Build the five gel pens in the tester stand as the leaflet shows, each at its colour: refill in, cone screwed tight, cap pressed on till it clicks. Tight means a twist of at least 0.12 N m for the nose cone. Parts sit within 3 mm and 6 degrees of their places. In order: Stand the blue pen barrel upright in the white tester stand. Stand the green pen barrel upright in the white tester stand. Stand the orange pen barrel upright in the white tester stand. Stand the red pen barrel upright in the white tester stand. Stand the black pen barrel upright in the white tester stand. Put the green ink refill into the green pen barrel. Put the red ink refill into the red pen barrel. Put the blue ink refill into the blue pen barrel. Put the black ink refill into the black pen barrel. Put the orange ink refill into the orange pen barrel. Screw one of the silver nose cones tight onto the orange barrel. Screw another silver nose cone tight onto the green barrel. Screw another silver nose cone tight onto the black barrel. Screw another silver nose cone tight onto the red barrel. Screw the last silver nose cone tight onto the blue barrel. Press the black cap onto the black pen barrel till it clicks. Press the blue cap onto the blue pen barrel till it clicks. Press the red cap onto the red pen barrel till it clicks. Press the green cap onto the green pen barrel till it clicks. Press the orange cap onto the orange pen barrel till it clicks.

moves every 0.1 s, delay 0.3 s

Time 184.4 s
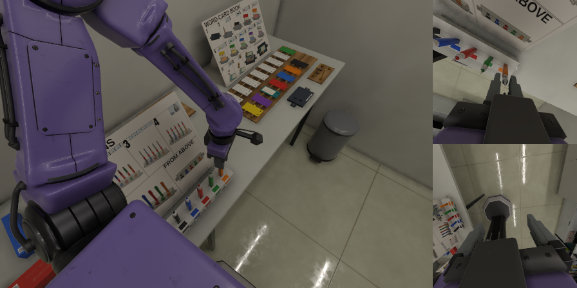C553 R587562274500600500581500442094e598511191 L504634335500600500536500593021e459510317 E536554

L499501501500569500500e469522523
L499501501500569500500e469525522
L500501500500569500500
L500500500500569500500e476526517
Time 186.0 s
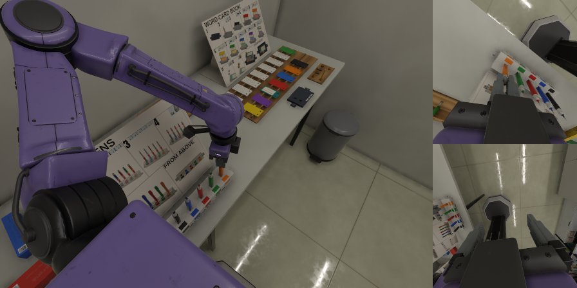C553 R587562274500600500581500442094e598511191 L504634335500600500464500407011e431540337 E536554

L500501500500570500500
L500501500500570500500e494514502
L500501499499570500500
L500500499499569500500
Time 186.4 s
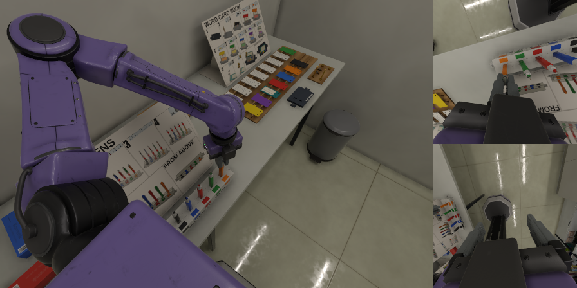C553 R587562274500600500581500442094e598511191 L504634335500600501406500467011e428546338 E536554

L500500500499569500500e495512501
L500501500500569500500
L499501500500570500500
L499500499500570500500
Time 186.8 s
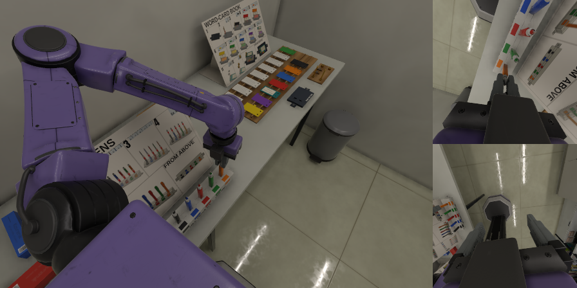C553 R587562274500600500581500442094e598511191 L504634335500600500415500553011e426550339 E536554

L500500500499566500500e497510501
L500500500499545500500
hold
L500500500500506500500
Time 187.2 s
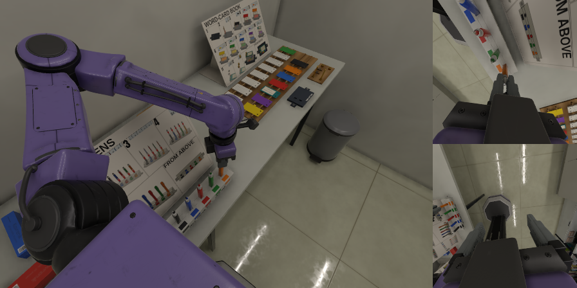C553 R587562274500600500581500442094e598511191 L504634335500600500487500599011e424553339 E536554

hold
hold
L500500500500477500514
L500500500500453500510
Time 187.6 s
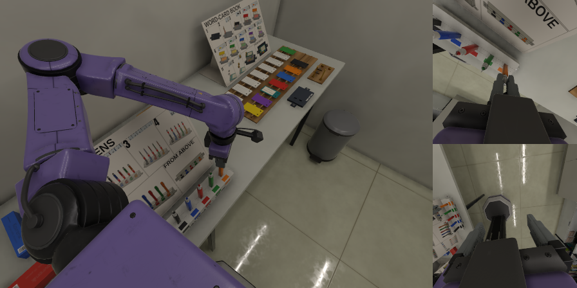C553 R587562274500600500581500442094e598511191 L504634335500600500526501597011e424555339 E536554

L500500500500437500500
L500500499500434500500e501493499
L500500499501434500500
L500500500501434500500
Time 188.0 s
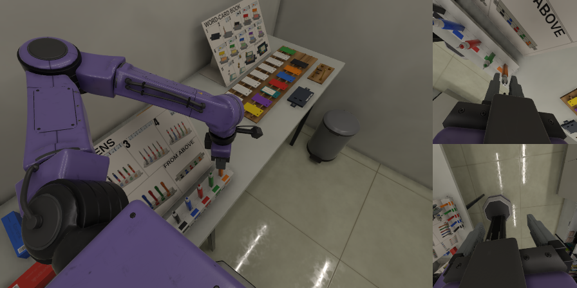C553 R587562274500600500581500442094e598511191 L504634335500600500501500600021e424554339 E536554

L500500500500434500500e503491499
L500500500500434500500
L500500500500434500500
L500500500500434500500e504488498
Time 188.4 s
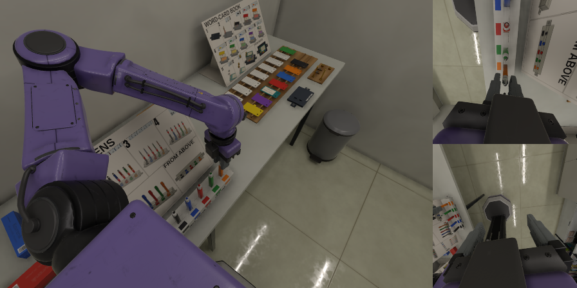C553 R587562274500600500581500442094e598511191 L504634335500600500427500568021e425551339 E536554

L500500500500434500500
L500500500500434500500e505489498
L500499500500434500500
L500500500500434500500e506487498
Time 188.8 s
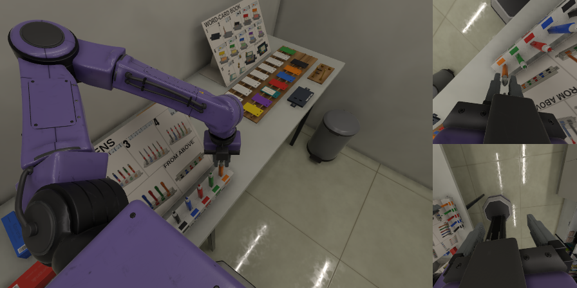C553 R587562274500600500581500442094e598511191 L504634335500600500400500491021e427547338 E536554

L500500500500435500500
L500500500500436500500
L500500500500436500500e509483495
L500499500500435500500
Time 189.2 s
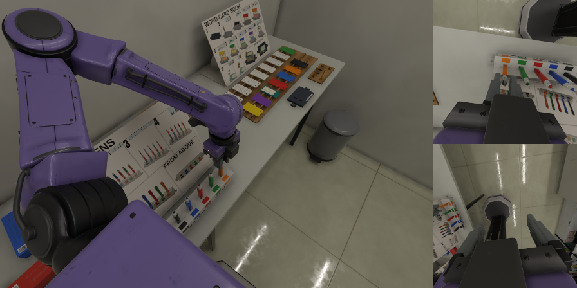C553 R587562274500600500581500442094e597511191 L504634335500600500440501420021e429542337 E536554

L500499500499434500500e511482494
L500499500500434500500
L500500500500434500500e514479492
L499500500500434500500
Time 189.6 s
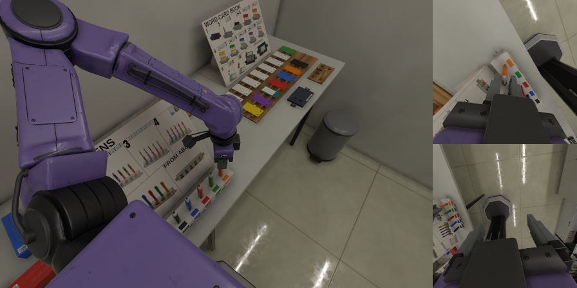C553 R587562274500600500581500442094e597511191 L504634335500600501518501402021e432536336 E536554

L500500500500434499500e516479489
L500500500500434499500
L500500499500434500500e522477486
L500500500500434500500
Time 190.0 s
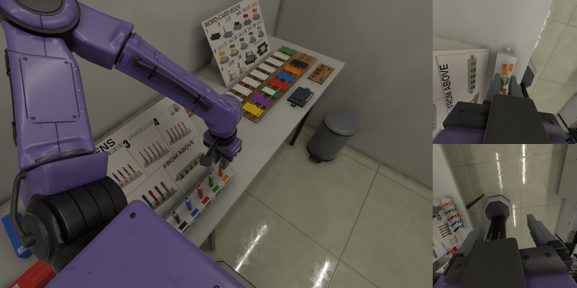C553 R587562274500600500581500442094e598511191 L504634335500600500585500448021e438528333 E536554

L500499500500434500500e525478482
L500499500500434499500
L500499500500434500500
L499500500500439500500e538479472
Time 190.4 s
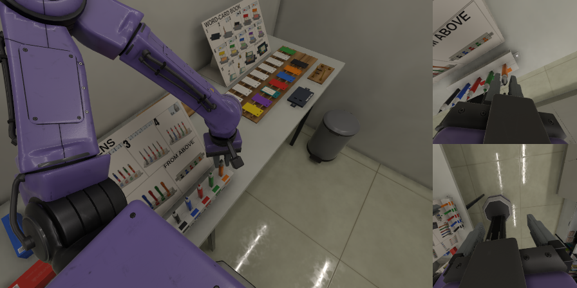C553 R587562274500600500581500442094e598511191 L504634335500600500596500529021e446519327 E536554

L500500501500458500500
hold
hold
hold
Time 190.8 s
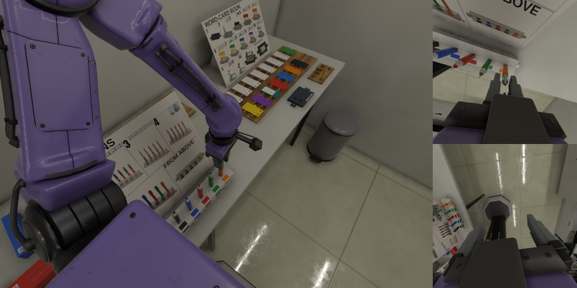C553 R587562274500600500581500442094e598511191 L504634335500600500543500590021e458511319 E536554

L499500500500500500500
hold
L501500499500512500479
L501500499500535500500
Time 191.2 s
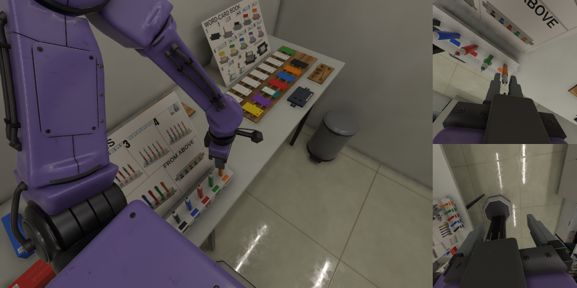C553 R587562274500600500581500442094e598511191 L504634335500600500527500596021e461509316 E536554

L500500500500555500500
L499500500500565500500e470516522
L500500500500567500500
L500500500500567500500e468523523
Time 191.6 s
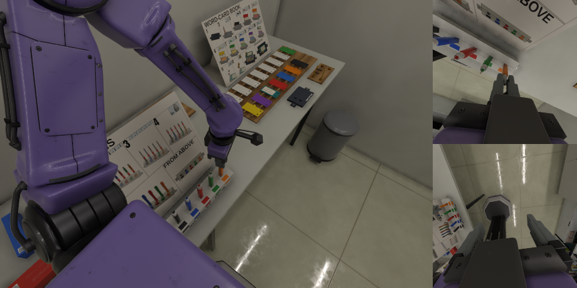C553 R587562274500600500581500442094e597511191 L504634335500600500542500591011e460510318 E536554

L501500500500566500500
L501500500500566500500e471526519
L500500500500566500500
L500501500500566500500e476526515
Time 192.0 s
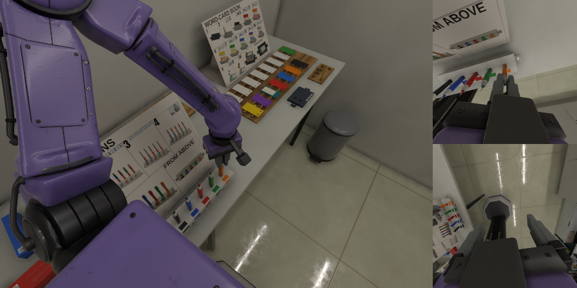C553 R587562274500600500581500442094e598511191 L504634335500600501595500530011e449517325 E536554

L500501500500567500500
L501500499500567500500e481525512
L501500499500567500500
L501500499500566500500e484523509
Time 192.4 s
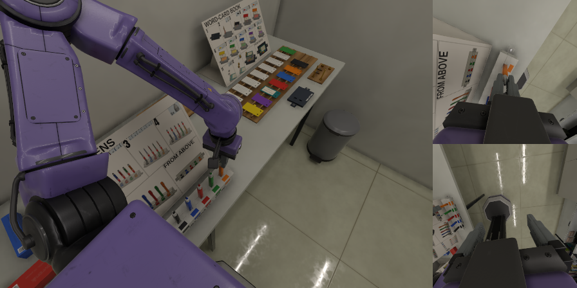C553 R587562274500600500581500442094e598511191 L504634335500600500586500449011e440525331 E536554

L500500500500566500500
L500500500499565500500
L500500500499565500500e489519505
L500501499500566500500
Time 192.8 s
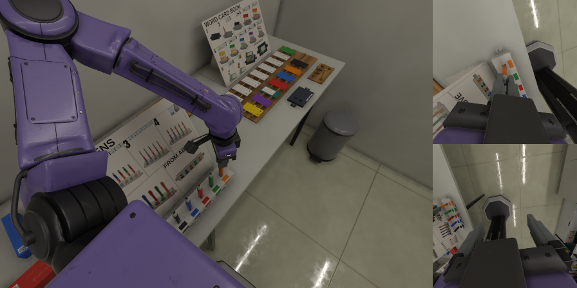C553 R587562274500600500581500442094e598511191 L504634335500600501518501402011e434534335 E536554

L500501499500567500500
L500500499500567500500e492516504
L500500500500566500500
L500500500500566500500
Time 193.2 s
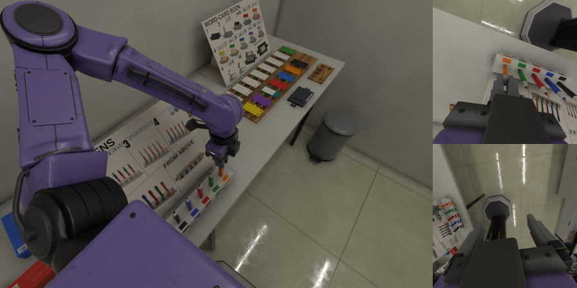C553 R587562274500600500581500442094e598511191 L504634335500600500439500421011e430541337 E536554

L500500500500567500500e493514502
L500500500500567500500
L500500500499567500500
L500500500499567500500
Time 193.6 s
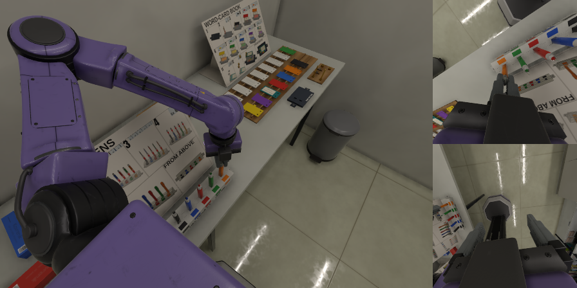C553 R587562274500600500581500442094e598511191 L504635335500600500400500493011e427546338 E536554

L500500500500567500500e495511501
L500501499500567500500
L500501499500554500500
L500500500500531500500
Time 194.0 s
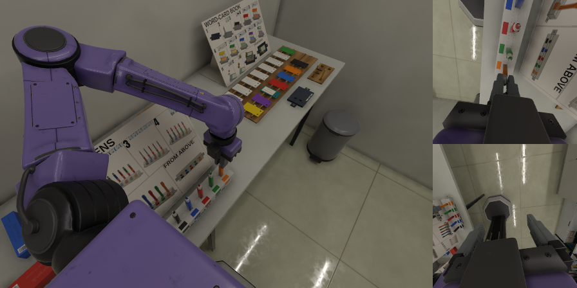C553 R587562274500600500581500442094e598511191 L504634335500600500429500571011e426550339 E536554

hold
hold
hold
L500500500500479500514
